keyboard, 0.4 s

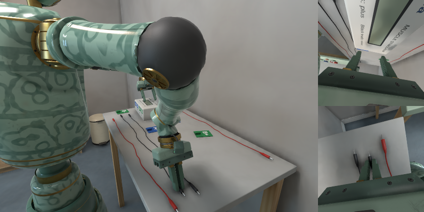R 45 386 402, 16 94 -30, -89 0 -45, 9. L -64 284 981, 24 75 -62, 93 -1 36, 56. Base. Camera 400, -1 32 95, 100 3 0

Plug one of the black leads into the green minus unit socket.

R> a21 r34 w52 q9 x9
